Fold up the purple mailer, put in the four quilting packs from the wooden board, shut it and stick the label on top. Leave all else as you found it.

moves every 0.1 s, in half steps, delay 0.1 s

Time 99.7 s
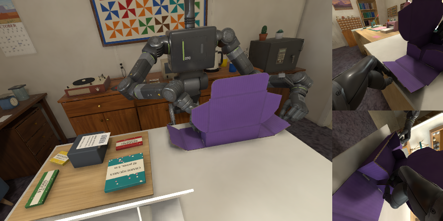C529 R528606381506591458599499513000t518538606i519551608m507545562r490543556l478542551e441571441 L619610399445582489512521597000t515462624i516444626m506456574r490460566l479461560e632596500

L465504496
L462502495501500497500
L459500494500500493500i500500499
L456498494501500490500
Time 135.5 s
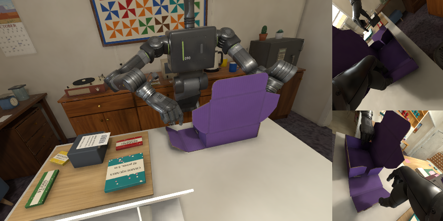C529 R496587377520598500581483444036t515510625i515577625m507544574r490540566l479539560e422561451 L580601393501600493597500523000t516463624i516444626m507455562r490457556l478459551e623580467

R482512497505514492500t500504500i500495500
R480512498506514494500t500504500i500496500 Li501521491
R478512499506514494500t500504500i500496500e486496515 Lt501481493i497523489
R478512499506514494500t500505500i500496500e486496515
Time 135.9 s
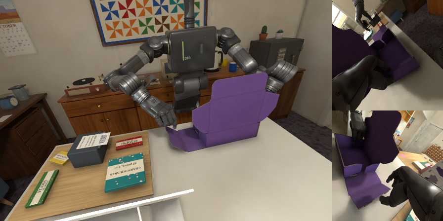C529 R492590376525597501574482435028t515515625i516572625m507544574r490540566l479539560e420561454 L581600392502600493597500523000t520463624i523444626m507455562r490457556l478459551e623580467

R480512498505514492500t500505500i500496500e488498514 Lt503481493i500522490
R480514498508514493500t500505500i500496500 Li503519492
R482512497508514493500t500505500i500495500
R485516498508514493500t500505500i500495500
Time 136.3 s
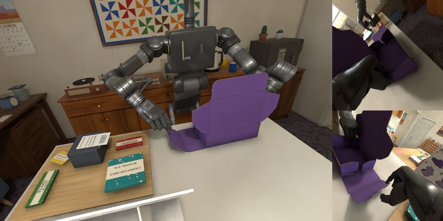C529 R488593376530595503567482428020t515521625i516567625m507544574r490540566l479539560e417561457 L580601393502600493597500523000t516463624i516444626m507455562r490457556l478459551e623580467

R489518497508514493500t500505500i500495500
R493524500508514493500t500505500i500495500
R496524500508516493500t500505500i500495500
R496524500508516493500t500505500i501495500
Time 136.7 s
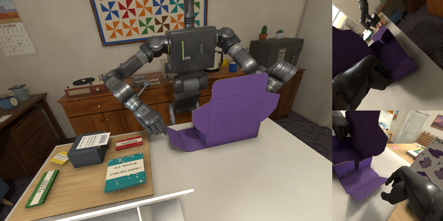C529 R486597375536593505558482420010t515527625i516560626m507544574r490540566l479539560e417563459 L580601393502600493597500523000t516463624i516444626m507455562r490457556l478459551e623580467

R496524500509514492500t499505500i500496500
R499528503506512491500t500506500i500498500
R507530503504506491500t500506500
R511530503502502492500t500506500
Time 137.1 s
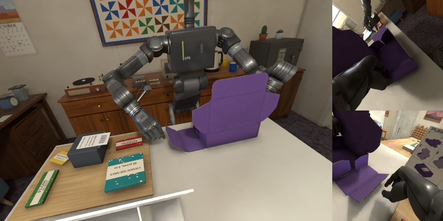C529 R485603375541591506549484414002t515533625i516556626m507544574r490540566l479539560e417565461 L580601393502600493597500523000t517463624i516444626m507455562r490457556l478459551e623580467

R514532503502500492500t500506498i501494498r500500499l500500499
R511526503502500492500t500502500i500499500r500500499l500501500
Ri500501500r499500500 Li503520491
Rr500500501
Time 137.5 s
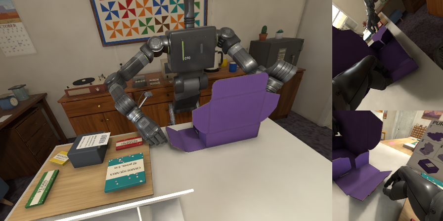C529 R487608375546588508548482414000t515539624i516553625m507544574r490540566l478539559e418568461 L580601393502600493597500523000t517463624i516444626m507455562r490457556l478459551e623580467

hold
Rl501499500 Lt503481493i499522490
hold
hold
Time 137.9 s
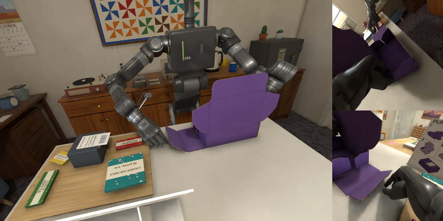C529 R487609375547588508548482414000t515538625i516555625m507544574r490540567l479539560e418568461 L580601393502600493597500523000t518463624i518444626m507455562r490457556l478459551e623580467

Li503520491
R504496502
hold
hold
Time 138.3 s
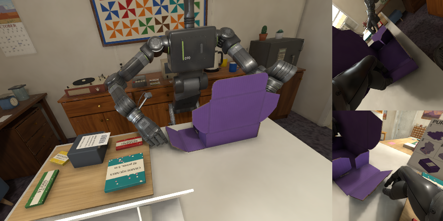C529 R487609376547588508548482414000t515538625i516555625m507544574r490540567l479539560e418568461 L580601393502600493597500523000t516463624i516444626m507455562r490457556l478459551e623580467

hold
R526508505501500497500
R549514508501500495500
R556514511500500493500
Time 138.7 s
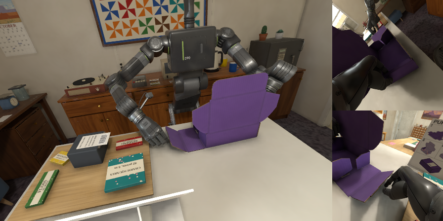C529 R492610376549587508548482414000t515538625i516555625m507544574r490540567l479539560e420570461 L580601393502600493597500523000t516463624i516444626m507455562r490457556l478459551e623580467

R543504509500500496500
R538502510501500497500
R536498509501498497500i500501501
R525488506498496497500
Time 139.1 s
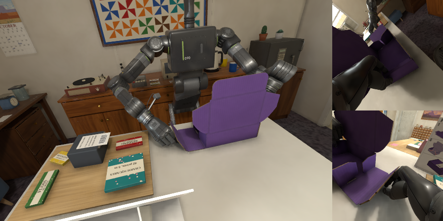C529 R499611378551585509547480414000t515539625i516556626m507544574r490540567l479539560e422572460 L580601393502600493597500523000t516463624i516444626m507455562r490457556l478459551e623580467

R516474504492490495500
R511462503486480492500
R514458503480472491500
R515462502478468490500
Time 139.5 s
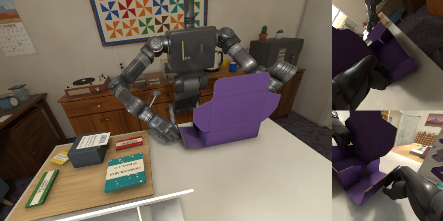C529 R502605378554584508556471422000t515538625i516555626m507544574r490540567l479539560e423573459 L581601393502600493597500523000t516464624i516445625m507455562r490457556l478459551e623580467

R518468503478468490500i500501500
R522470505478468490500
R524472504478468490500t500498500i499504500
R524474504478468490500
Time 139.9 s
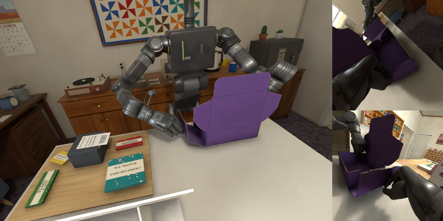C529 R505599379558581507569456442000t515538625i516554625m507544574r490540567l479539560e428576457 L581601393502600493597500523000t516464624i516445625m507455562r490457556l478459551e623580467

R522478505478470490500i499505501
R516484504486480492500
Ri499504501
hold
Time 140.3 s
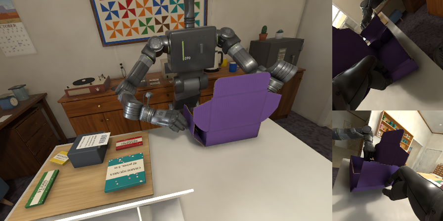C529 R508596379561579507573447457000t515537625i516556625m507544574r490540567l479539560e432578455 L581601393502600493597500523000t516464624i516445625m507455562r490457556l478459551e623580467

hold
R509502504493494500500
R519504505487486498500
R526498505484480496500
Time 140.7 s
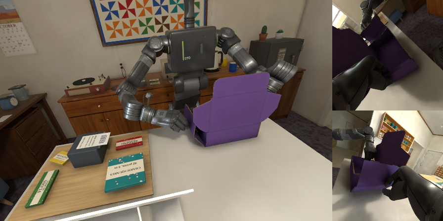C529 R510596379561579507575445462000t515537625i516557625m507544574r490540567l479539560e434579454 L581601393502600493597500523000t516463624i516445625m507455562r490457556l478459551e623580467

R531488505482478497500e523500477 Lt504480492
R532486506482476497500e525498476
R532488506482476497500e528498476
R529490506484480496500
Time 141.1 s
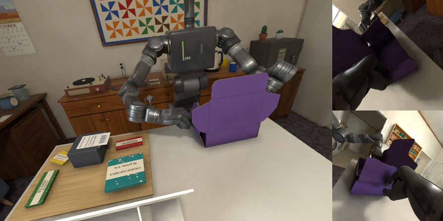C529 R516594380562578507578440482000t515537625i516558625m507544574r490540567l479539560e439579449 L581601393502600493597500523000t516463624i516445625m507455562r490457556l478459551e623580467

R524492504486484497500
R515496502492490498500
R505498501495494499500t500499500i499503501
R486502499492492502500
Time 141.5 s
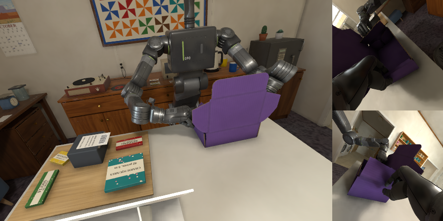C529 R519594380563577507578437493000t515536625i516558626m507544574r490540567l479539560e443579447 L581601393502600493597500523000t516463624i516445625m507455562r490457556l478459551e623580467

R469506495490490506500t500497500i499505500
R456514489487488510500t500497500i499505500
R452522489487486513500t500498500i499504500
R453530488487486513500t500496500i499506500
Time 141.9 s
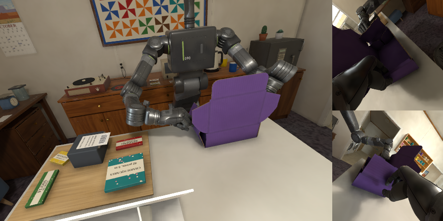C529 R511596379558581505581442505005t515533625i515562626m507544574r490540567l479539560e442576445 L581601393502600493597500523000t516463624i516445625m507455562r490457556l478459551e623580467

R457532491489486513500t500498500
R457516491491490512500t500495500i499507499
R455494492493494511500t500497500i499504499
R466482495496498509500t500495500i500502500
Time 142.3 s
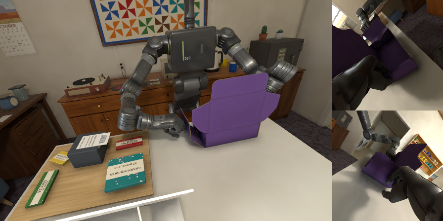C529 R501600376551586503585449514012t515529625i515569625m507544574r490540567l479539560e442573442 L581601393502600493597500523000t516463624i517445625m507455562r490457556l478459551e623580467

R482480497497500507500t500496500
R490478499496500505500t500496500i500501501
R491478501496500505500t500497500i500501500
R494482501t500496500i500502500
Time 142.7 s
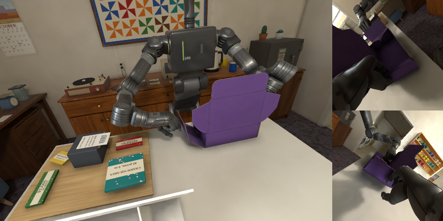C529 R498596376548588501587453516017t515524625i515570626m507544574r490540567l479539560e440571442 L581601393502600493597500523000t516463624i517445625m507455562r490457556l478459551e623580467

R496486500t500498500i500501500
R496488500t500496500i500503500
R496488500i500503500
hold
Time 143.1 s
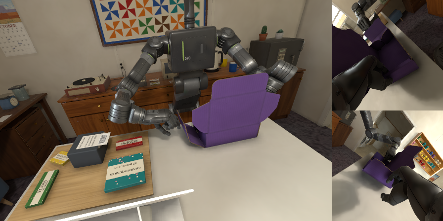C529 R496594375547588501587453516023t515520625i515573626m507544574r490540567l479539560e439570442 L581601393502600493597500523000t516463624i517445625m507455562r490457556l478459551e623580467

hold
hold
R518488510501502497500
R535480519501504495500e490506511
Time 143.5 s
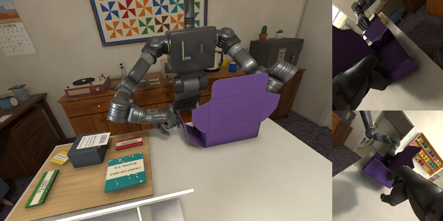C529 R496594375547588501587453515024t514520625i515574626m507544574r490540567l479539560e439569442 L581601393502600493597500523000t516463624i517445625m507455562r490457556l478459551e623580467

R557480521501502490500
R572488519502500485500
R583504518504500479500
R579516518504500476500i500501500
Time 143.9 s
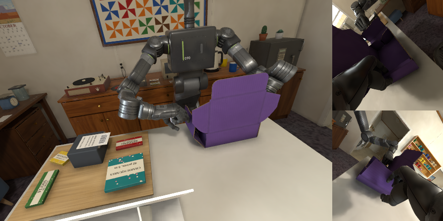C529 R511591379556583502582444513024t514520625i515573625m507544574r490540567l479539560e441574443 L581601393502600493597500523000t516463624i517445625m507455562r490457556l478459551e623580467

R567526514503500477500
R557528510503500482500t500498500i500502500
R547516509501502502500i500502500
R542500507496502521500t500497500i500502500
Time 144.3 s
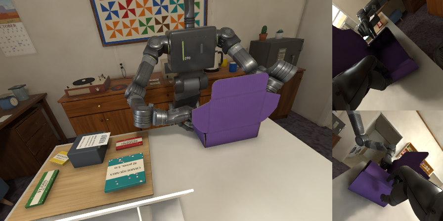C529 R523596382564576504576436512027t514518625i515577625m507544574r490540567l479539560e448580445 L581601393502600493597500523000t516463624i517445625m507455562r490457556l478459551e623580467

R537492508493500535500t500497500i500503500 Lt504481493
R538496510493500539500t501497500e498466473
R532500506493500539500t501497500i501503500
R522504505493500535500i501503500
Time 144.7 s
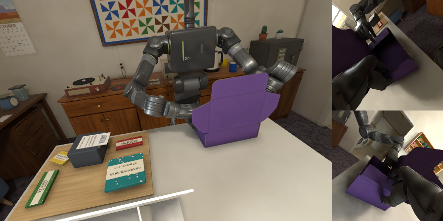C529 R529595383543590500589457514032t515515625i515580625m507544574r490540567l479539560e448574440 L581601393502600493597500523000t516463624i517445625m507455562r490457556l478459551e623580467

R514502503496500521500
R507500503498500508500t500499500
Ri500499500
R501500502t500502500
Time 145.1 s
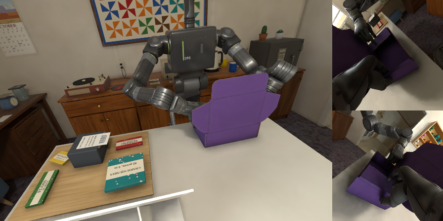C529 R531596383535594498593466515036t515512625i516582625m507544574r490540567l479539560e449572438 L581601393502600493597500523000t516463624i517445625m507455562r490457556l478459551e623580467

Rt500508499i500493499m500500499r500500498l500501499
R501502502499500505500t501515498i501487499m500500497r500500497l500500497
R504504502498500515500t501516498i501485499r500500497
R507504500496500521500t501515498m500500497r500500497l501500497
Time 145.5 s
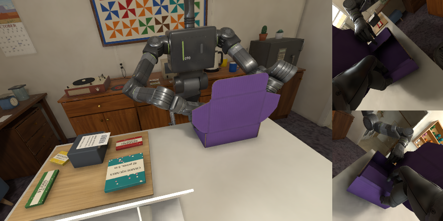C529 R530597383532595498594468515029t515516624i516575625m507544572r490540564l479539558e449572438 L581601393502600493597500523000t516463624i517445625m507455562r490457556l478459551e623580467

R510502501496498524500t501507500i500499500m500500497r500500497
R508502502496498521500m500500497r500500497l500500498
R504504502497500518500m500500497r500501498l500501498
R501506502497500514500t500507499
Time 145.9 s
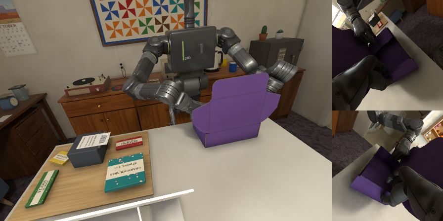C529 R530598382516599496598485516025t515518624i516572625m507544568r491540560l479539555e451568435 L581601393502600493597500523000t516463624i517445625m507455562r490457556l478459551e623580467

R499506503498500513500t500510499i500496500l500501499
R498506501r499501499
R496504500i500495499
R496504500500500496500t500508499i500494499m500500499
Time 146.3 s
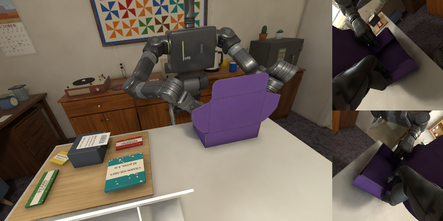C529 R529599382511599495598490516020t515523624i516572625m507544567r490541559l479540554e451567434 L581601393502600493597500523000t516463624i517445625m507455562r490457556l478459551e623580467

R494504501500500493500t501509498i501491498r500501499l500500499
R493502500503500489500t501509498i501490498m500500498r500501498l500501499
R491502501502500485500t501510498m500501498r500501498l500501498
R491502501504500479500m500501498r500501498
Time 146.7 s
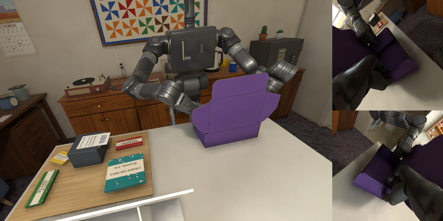C529 R528599382518598496597483516014t515527623i516567624m507544565r490542558l478541552e449569436 L581601393502600493597500523000t516463624i517445625m507455562r490457556l478459551e623580467

R489502502503500477500t501508499i501493499
R492504502503498477500m500500499r500501499
R494504501504498479500t501506499i501492498m500500499
R498506501504500479500t501506499i501491498
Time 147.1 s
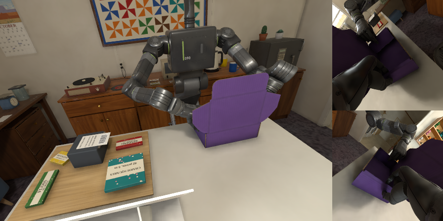C529 R527599382533594498593468516010t515530623i516566624m507545563r490543556l478542551e448573439 L581601393502600493597500523000t516463624i517445625m507455562r490457556l478459551e623580467

R499506503504500479500t501506499
R499506503504500484500
hold
hold
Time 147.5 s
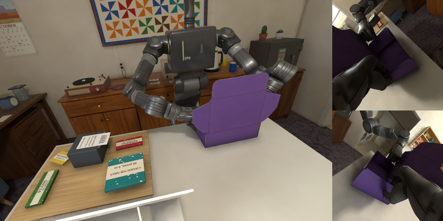C529 R527600382542591500590458515008t515531623i516564624m507545563r490543556l478542551e448575441 L581601393502600493597500523000t516463624i517445625m507455562r490457556l478459551e623580467

hold
R507516503i501494498
R508528505t502504500
R509536504498500501500i500496499
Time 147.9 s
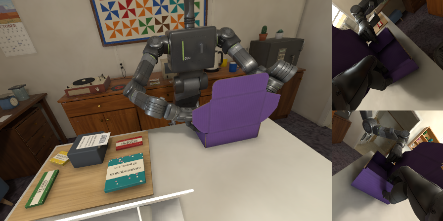C529 R527601382543591500590458514008t515531623i516562623m507545563r490543556l478542551e448576441 L581601393502600493597500523000t516463624i517445625m507455562r490457556l478459551e623580467

R510536505499500505500i500498500
R510538505498500513500t501505499
R509538506501498521500i500498500e502494492
R509540506500498523500e503490489
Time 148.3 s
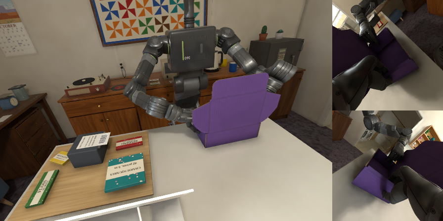C529 R527602382537593497592464515010t515530624i516563624m507546560r490543556l478542551e448575440 L581601393502600492597500523000t515463624i516445625m507455562r490457556l478459551e623580467

R509542506500498523500
R508542505503500517500
hold
hold
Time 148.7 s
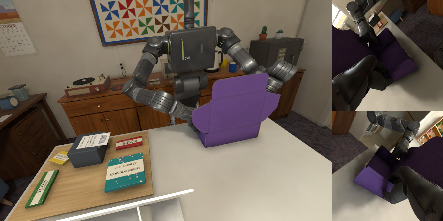C529 R527602382528596496595473515009t515530624i516562624m507545558r490543556l478542551e448572438 L581601393502600492597500523000t515463624i516445625m507455562r490457556l478459551e623580467

R503540505504498502500
hold
Rt501509498i501495499m500500505
R506540506505500504500t502520493i503485494m500500506r500499501l501500501
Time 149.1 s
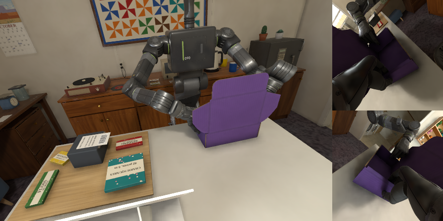C529 R527602382528596495595473516008t515530624i516561624m507545558r490543556l478542551e448572438 L581601393502600492597500523000t515463624i516445625m507455562r490457556l478459551e623580467

R506542506504500507500t503531487i504475488
R506542506504498507500t504531486m500500505r499500500
R504542507504498507500t504533485i503477488r500501499l500500499
R504542507506498506500
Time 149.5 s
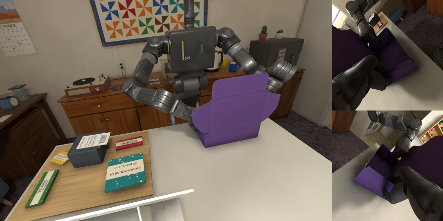C529 R527603381525597494596476516004t516531623i518555622m507545559r490543557l479541552e448572438 L581601393502600492597500523000t515463624i516445625m507455562r490457556l478459551e623580467

R503542505506498506500
Rm500500504
R503542505505500504500t504532486
R503542505507500503500
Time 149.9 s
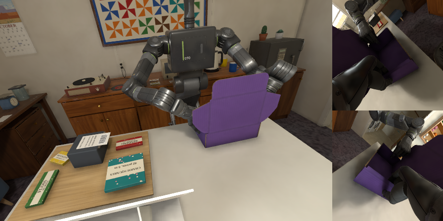C529 R527603381522597494596479516003t516532623i517554622m507545559r490543556l478541551e448571437 L581601393502600492597500523000t515463624i516445625m507455562r490457556l478459551e623580467

hold
R503542505
hold
hold
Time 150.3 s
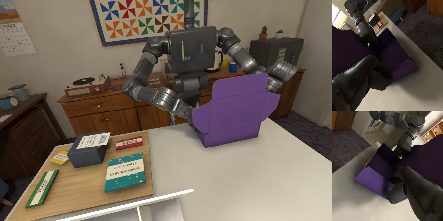C529 R527603382522597494597479516002t515532623i517553622m507545559r490543556l478541551e449571437 L581601393502600492597500523000t515463624i516445625m507455562r490457556l478459551e623580467

hold
Rt503526490i502486493r499500499
R503544505505498501500t502521493i501491496
Rt501518495i501494498
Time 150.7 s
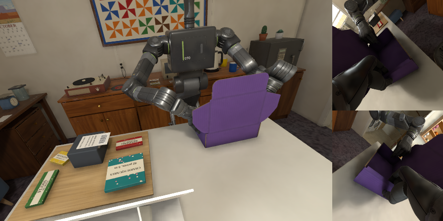C529 R527603382522597494597480516003t515532623i517553622m507545559r490543556l478541551e449571437 L581601393502600492597500523000t515463624i516445625m507455562r490457556l478459551e623580467

R505544504507500503500t501516496i501496499
R506544506507500503500t501514496i500499499
R506544506t501512497i500501500
Ri500501500
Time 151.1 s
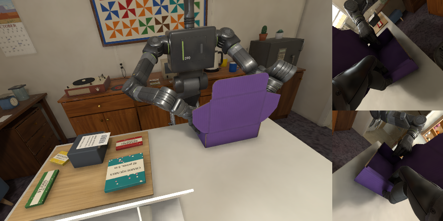C529 R527603382520598494597481516003t515531623i517553622m507546560r489543556l478541551e449571437 L581601393502600492597500523000t515463624i516445625m507455562r490457556l478459551e623580467

Rt502511497i500501500
Rt502511497
Rt502510498i500502501
hold
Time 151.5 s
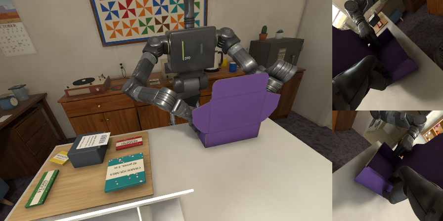C529 R527604382520598494597481516004t514531623i517554622m507546560r489543556l478541551e449571437 L581601393502600492597500523000t515463624i516445625m507455562r490457556l478459551e623580467

hold
hold
R503538505
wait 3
R502518503503500501500 L502502499
R501500502501500502500t501510497m499500502 L503498498t504486496i503516494
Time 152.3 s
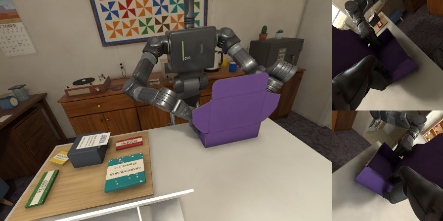C529 R528604382521598494597480516006t514530624i517555623m507546560r489543556l478541551e449571437 L581601393502600493597500523000t515463624i516445625m507455562r490457556l478459551e623580467

R501496502500500500500t501506498i499504501m500498504r500499502l500499501 Lt501495499i501505498
Rt501499500i498509502m500498508r500499504l501499503 Lt499500500i499500500
Rt500494501i498512503m500497508r501497507l501498507 Lt499501500i499499500
Rt500493501i499509502m499499510r500498507l501499504 Lt500501500i500498500
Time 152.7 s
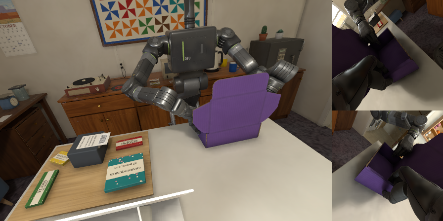C529 R527603381520598494597481516006t515531623i516560624m507544564r490542558l478541552e448571437 L581600393502600493597500523000t516465625i517444626m507455562r490457556l478459551e623580467

Rm499500509r500499505 Lt500502499i500498499
Rt500498500m500501509l500500502 Lt500505499i499494499m500500502r500501501l500501501
Rm500502508r500500502 Lt500508499i498492500r500501502l501502503
Rm500503508 Lt500505500i499494500m500501507r500502506l501502505
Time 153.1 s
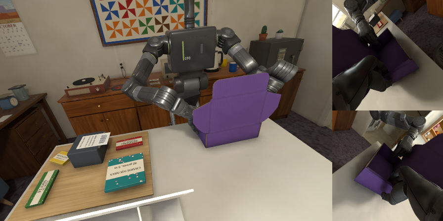C529 R527602382521598494597480516015t515525624i515569626m506542570r490540565l479539558e448571437 L581600393502600493597500523007t515469624i516439625m507455563r490458556l478459552e623580467

Rm499502508l500500501 Lm500503506r500501504
R502508503i500498499m499502506 Li500499500m500501506
R502502503502500511500t500501500 L501498502m500500505r500502503l500500502
R499494503500500519500 L501496502r500502503
